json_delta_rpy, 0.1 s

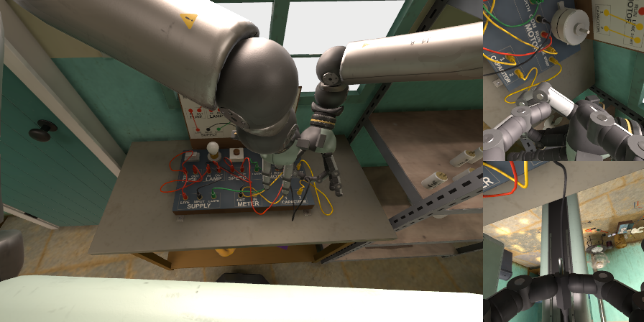R 402 -164 214, -64 18 -75, -26 -96 0, 6, tips 0 -13 128, 23 78 145, 0 10 130, -23 82 144. L 435 -97 310, 52 -32 -79, 78 -21 59, 23, tips 0 21 145, 23 -103 129, 0 -19 147, -23 -102 129. Base. Head 2 53. Camera 129 2 663, 60 2 -80, 3 -100 0

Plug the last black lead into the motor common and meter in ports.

{"right": {"position": {"x": -0.1, "y": -0.4, "z": -0.1}, "grip": 0.00}, "left": {"position": {"x": -15.1, "y": -7.3, "z": -7.0}}}
